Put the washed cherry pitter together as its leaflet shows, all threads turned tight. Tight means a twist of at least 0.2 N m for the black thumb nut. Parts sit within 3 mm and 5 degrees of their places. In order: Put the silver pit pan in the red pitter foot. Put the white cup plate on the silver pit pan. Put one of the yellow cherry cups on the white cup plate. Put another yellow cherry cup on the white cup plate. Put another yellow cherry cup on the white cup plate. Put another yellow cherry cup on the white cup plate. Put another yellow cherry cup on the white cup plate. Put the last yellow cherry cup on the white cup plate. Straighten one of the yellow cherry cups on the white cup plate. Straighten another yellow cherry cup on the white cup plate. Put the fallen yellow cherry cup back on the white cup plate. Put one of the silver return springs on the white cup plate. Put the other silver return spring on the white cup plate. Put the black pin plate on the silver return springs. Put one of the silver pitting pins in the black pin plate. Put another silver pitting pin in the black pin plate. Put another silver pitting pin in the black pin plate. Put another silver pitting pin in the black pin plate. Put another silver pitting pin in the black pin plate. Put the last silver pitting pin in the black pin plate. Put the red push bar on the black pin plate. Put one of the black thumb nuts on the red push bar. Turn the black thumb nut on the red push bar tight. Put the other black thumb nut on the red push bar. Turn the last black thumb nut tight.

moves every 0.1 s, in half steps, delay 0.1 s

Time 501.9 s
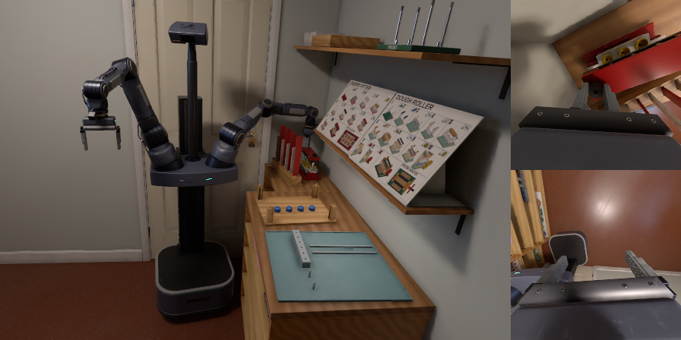C522 R357608552500600500404500471110e355537629 L599654755500600500459500409034e523589734

L500498500500428500500
L500500500500404500500
L498498501500396500500
L497498499500394500500
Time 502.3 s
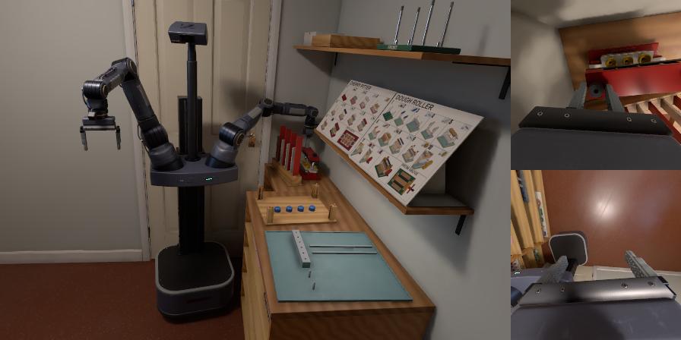C522 R357608552500600500404500471110e355537629 L599654755500600500511500401035e524588733

L499498498500394500500
L497498499500392500500
L498498501500390500500e504484488
L498498501502394499500
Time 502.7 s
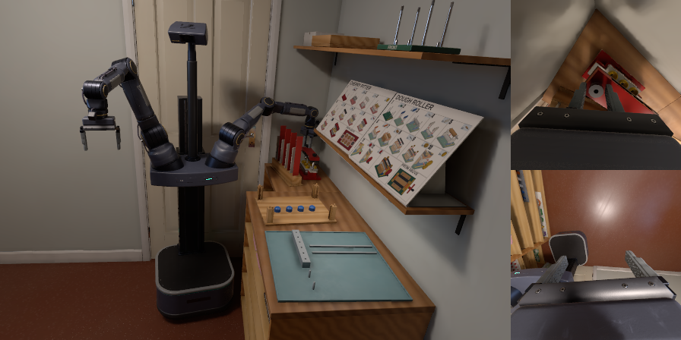C522 R357608552500600500404500471110e355537629 L598654755500600500578500438035e525585731

L499498498502394499500
L499498498499392498500
L498498501499394498500
L498498501500394500500
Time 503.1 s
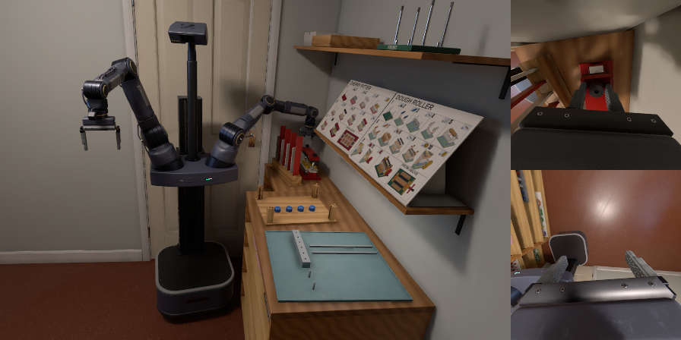C522 R357608552500600500404500471110e355537629 L599654755500600500600500501035e525583730

L499498498500390500500
L499498498500390500500
L497498499499394498500
L498498501501396497479
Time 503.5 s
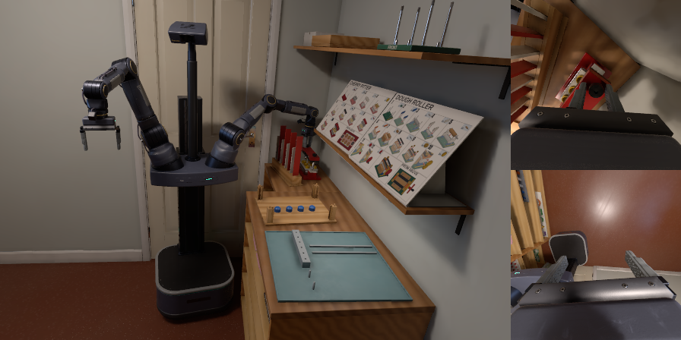C522 R357608552500600500404500471110e355537629 L599654755500600500563500578035e527581728

L498498501502416499500
L499498498500438500500
L500498500500466500500
L498498501
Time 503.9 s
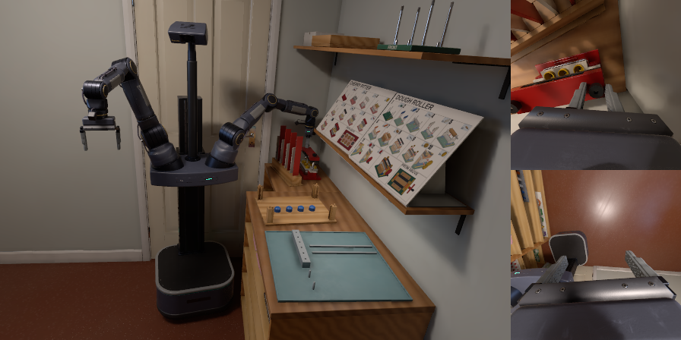C522 R357608552500600500404500471110e355537629 L599654755500600501512499599026e527580726

hold
hold
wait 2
L498498501500522500500
L497498499500546500500
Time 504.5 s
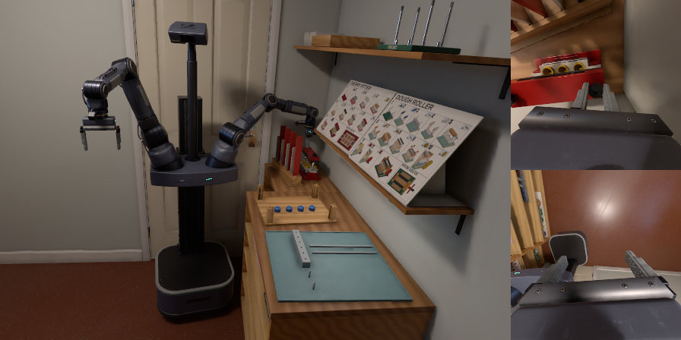C522 R357608552500600500404500471110e355537629 L599654755500600501512499599025e527580726

L497498499500574500500
L497500499500596500500
L497500499500606500500
L497500499501606502500
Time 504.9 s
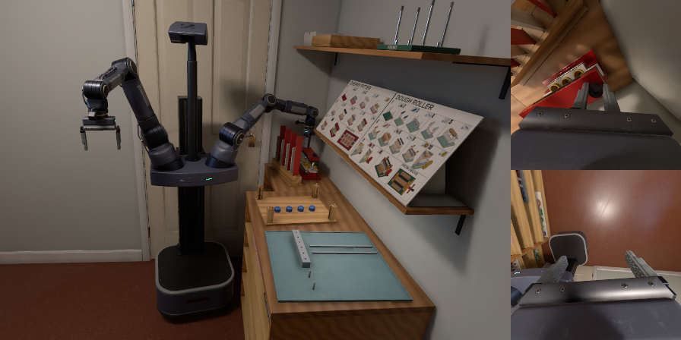C522 R357608552500600500404500471110e355537629 L599654755500600501557499582025e526581728

L497500499501608502500
L497500499498608501500
L497500499498608501500
L497500499501608502500
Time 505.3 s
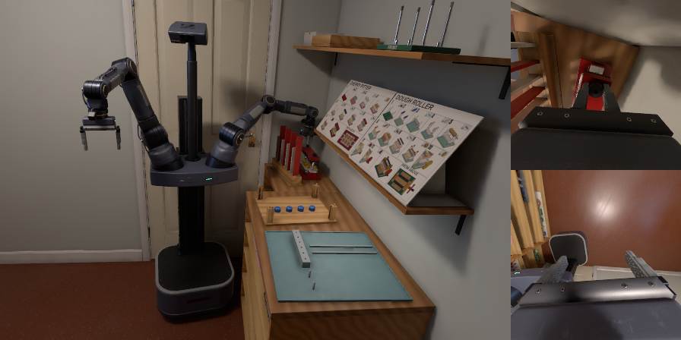C522 R357608552500600500404500471110e355537629 L599654755500600500600500509025e525584731

L497500499501608502500
L497500499501610502500e499506503
L496500499501608502500
L496500499501608502500
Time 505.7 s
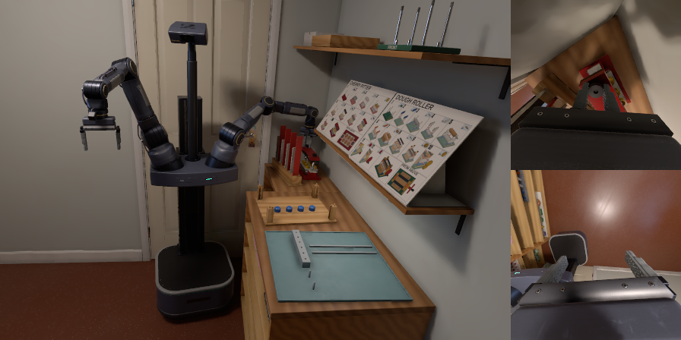C522 R357608552500600500404500471110e355537629 L599654755500600501577500436025e524586732

L496500499501608502500
L496500499501606502500
L496500499501608502500
L496500499501604502510
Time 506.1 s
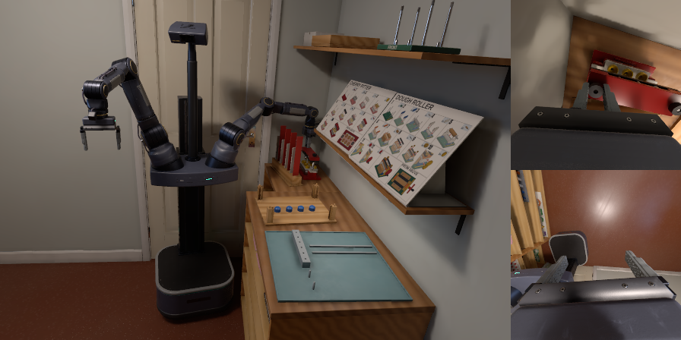C522 R357608552500600500404500471110e355537629 L599654755500600500509500400025e524588733

L496500499501586502500
L496500499500560500500
L498498501500512500500
L500498500500468500500
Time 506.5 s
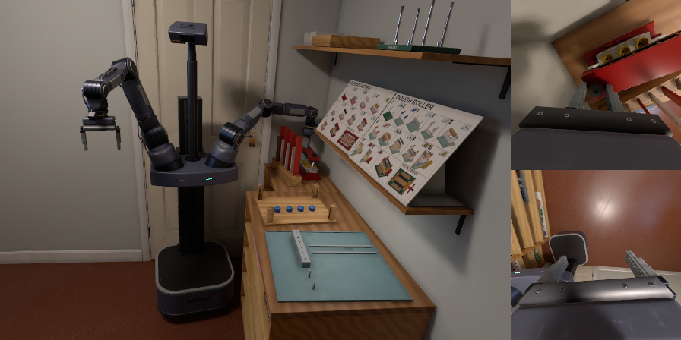C522 R357608552500600500404500471110e355537629 L598654755500600500457500409035e523589734

L499498498500428500500
L497498499502404499500
L498498501502396499500
L500498500500392500500
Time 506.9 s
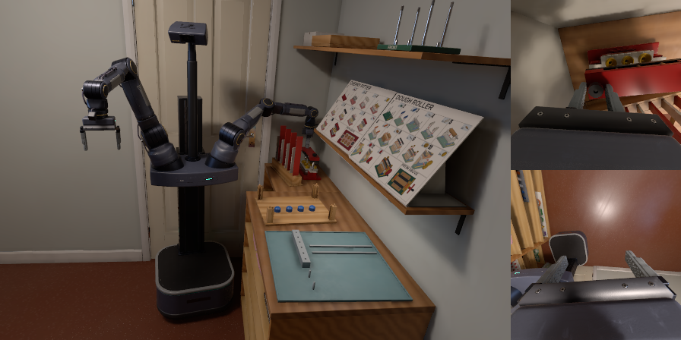C522 R357608552500600500404500471110e355537629 L598654755500600501511501401035e524587733

L499498498499392498500
L497498499499394498500
L498498501499394498500
L498498501500394500500
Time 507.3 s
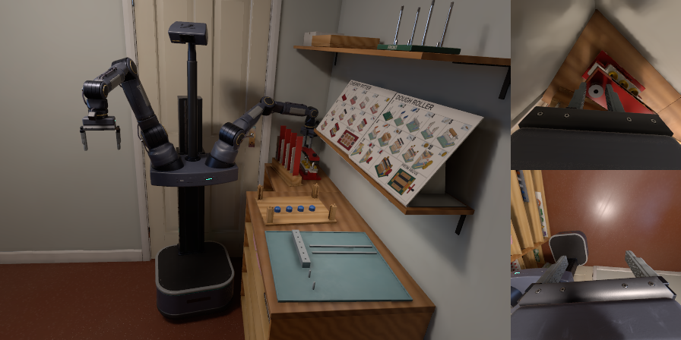C522 R357608552500600500404500471110e355537629 L599654755500600501571500430035e524586732

L499498498500392500500
L499498498500390500500
L499498498500392500500
L498498501499392498500
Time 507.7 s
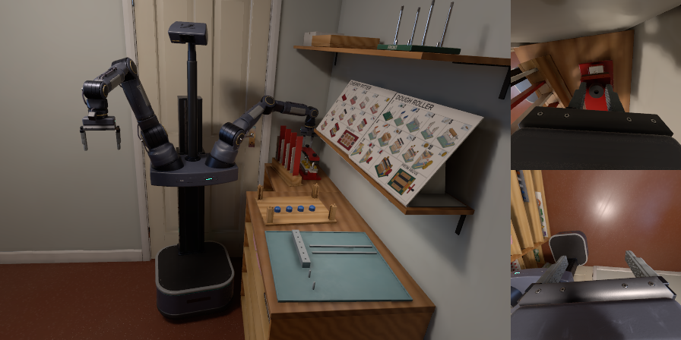C522 R357608552500600500404500471110e355537629 L599654755499600500600501510035e526584730

L498498501501392497500
L498498501500392500500
L499498498500394500500e510486484
L499498498500396500479
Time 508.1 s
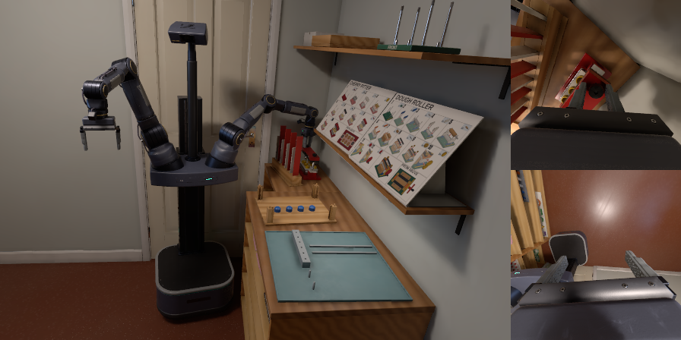C522 R357608552500600500404500471110e355537629 L599654755500600500564500577035e527581728

L497498499500414500500
L498498501500436500500
L498498501502466499500
hold
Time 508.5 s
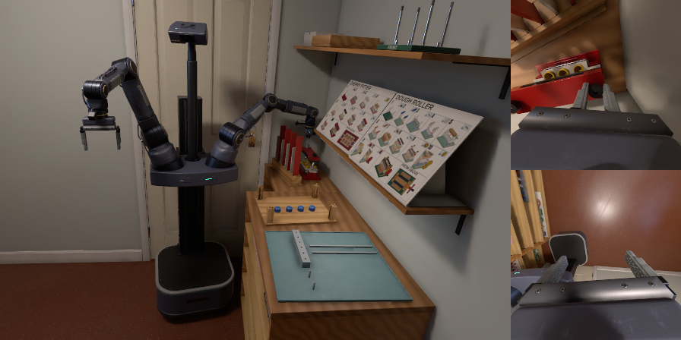C522 R357608552500600500404500471110e355537629 L599654755499600500516500599025e528580726

hold
hold
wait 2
L498498501500522500500
L498498501500546500500
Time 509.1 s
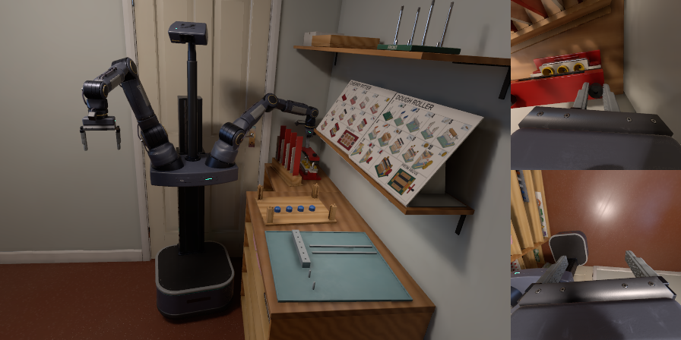C522 R357608552500600500404500471110e355537629 L599654755499600501511499599025e528580726

L498498501500574500500
L497498499500596500500
L497498499500604500500
L497498499500606500500
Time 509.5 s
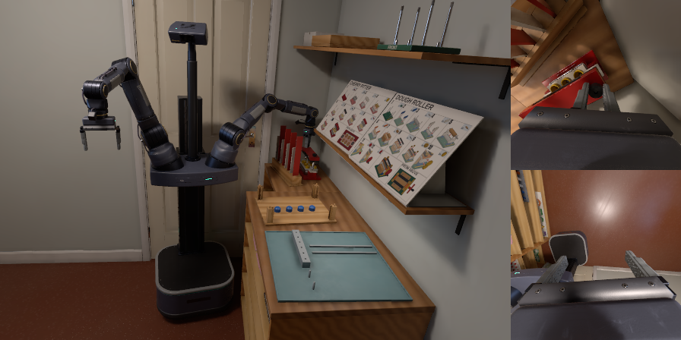C522 R357608552500600500404500471110e355537629 L599654755500600501565499576025e526581728

L497498499500606500500
L497498499498608501500
L497498499499610503500
L497498499501608502500
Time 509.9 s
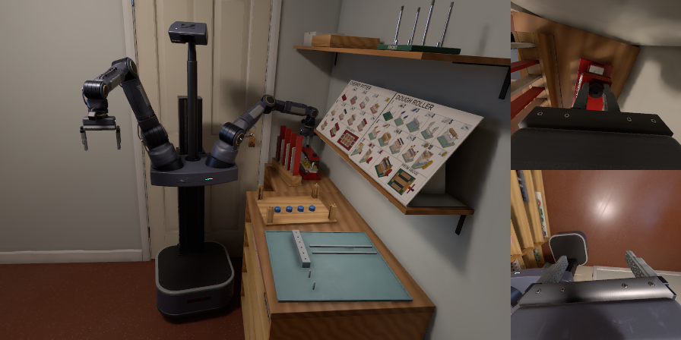C522 R357608552500600500404500471110e355537629 L599654755500600500600500509025e525584730

L497498499500608500500
L497498499500606500500
L496498499500606500500
L496498499501608502500
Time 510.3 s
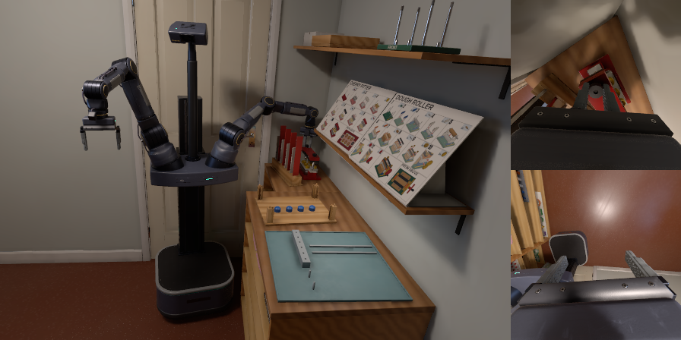C522 R357608552500600500404500471110e355537629 L599654755500600500577500437025e524586732

L496498499501610502500
L497498499500608500500
L497498499500608500500
L497498499500602500511
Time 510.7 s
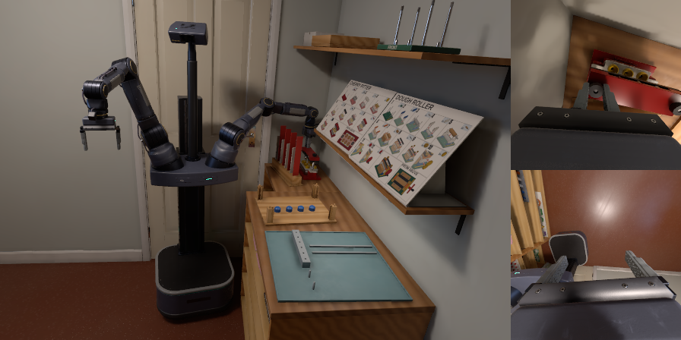C522 R357608552500600500404500471110e355537629 L599654755500600500519500402024e524588733

L497498499500586500500
L497498499500558500500
L497498499500514500500
L497498499500468500500
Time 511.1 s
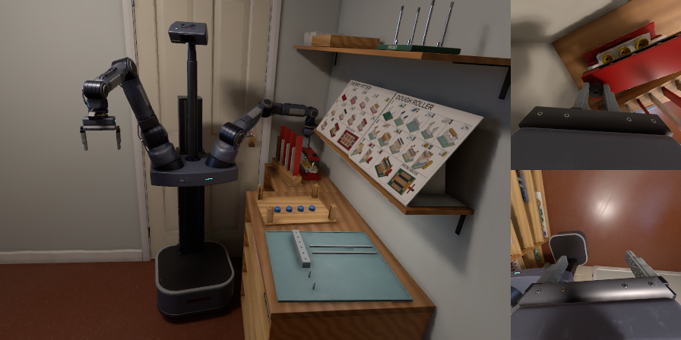C522 R357608552500600500404500471110e355537629 L599654755500600500459500409024e523589734

L498498501500428500500
L500498500500404500500
L499498498500394500500
L499500498500392500500
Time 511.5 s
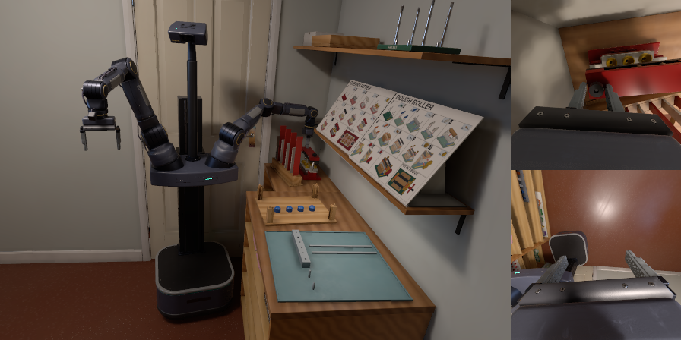C522 R357608552500600500404500471110e355537629 L599654755500600500510500401035e524588733

L497498499500390500500
L498498501500392500500
L498498501500392500500
L499498498501394497500e503484491
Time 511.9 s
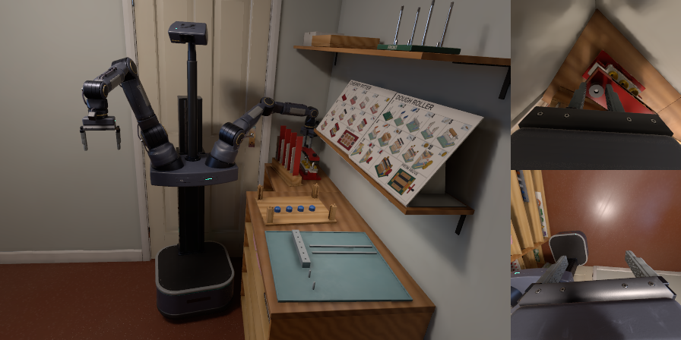C522 R357608552500600500404500471110e355537629 L598654755499600500572501430035e524586732

L499498498501392497500
L497498499500392500500
L498498501500392500500
L498498501500392500500
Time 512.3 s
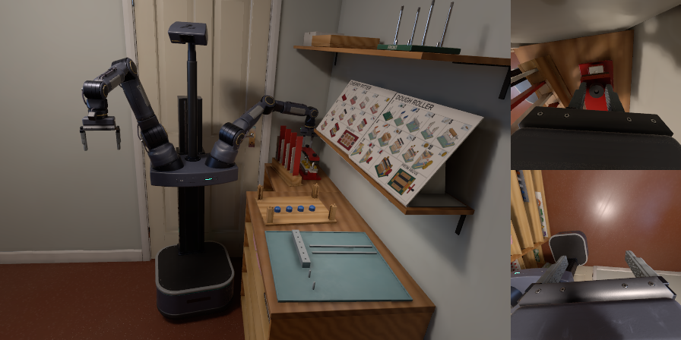C522 R357608552500600500404500471110e355537629 L598654755499600500600500510035e526584730

L499498498499392498500
L499498498499390498500
L497498499500392500500
L498498501500396500479
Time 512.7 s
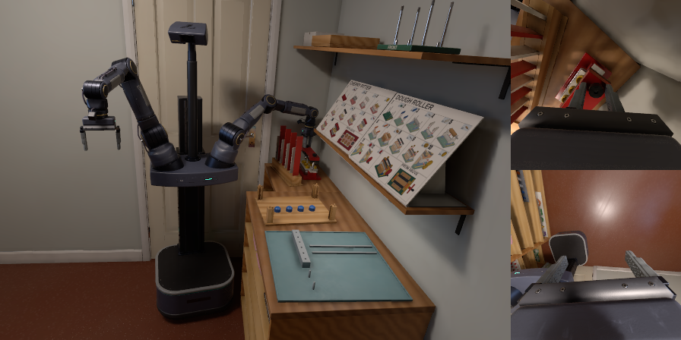C522 R357608552500600500404500471110e355537629 L599654755500600500563500578035e526582728

L500498500502416499500
L500498500502438499500
L497498499500466500500
hold
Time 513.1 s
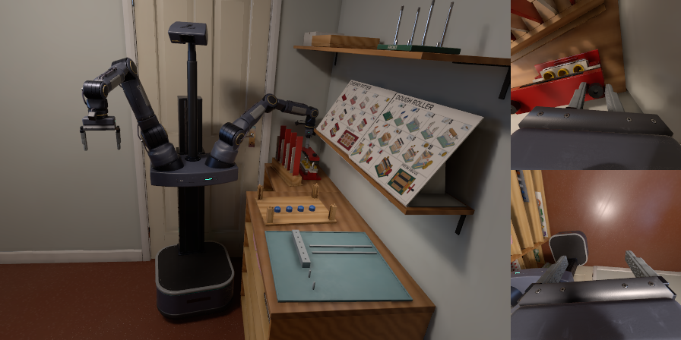C522 R357608552500600500404500471110e355537629 L599654755500600501512499599026e527581727

hold
hold
hold
L497498499500522500500
L497498499500548500500
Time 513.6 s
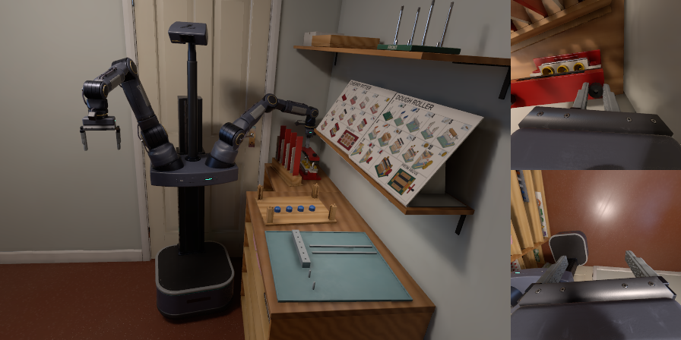C522 R357608552500600500404500471110e355537629 L599654755500600501512499599026e527581727

L497498499500574500500e497502503
L497498499500594500500
L497498499500606500500
L497498499500608500500
